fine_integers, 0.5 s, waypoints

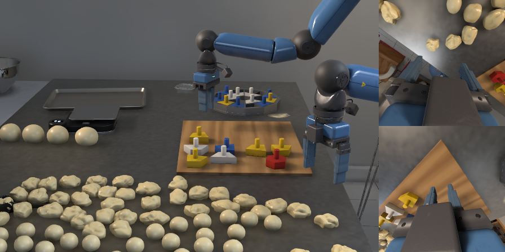R 521 -488 85, 0 0 -100, -87 -50 0, 30. L 591 178 122, 0 0 -100, 0 -100 0, 94. Base. Camera 1429 1078 644, -45 -83 -33, -88 47 0
52052,-48808,8453,27174,-15721,-39,2960,59080,17803,12189,-31409,0,4,9400,0,0,0

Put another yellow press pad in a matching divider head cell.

61019,-38114,8062,27213,-15738,-28,2960,59077,17809,12186,-31416,1,1,9400,5,10,2
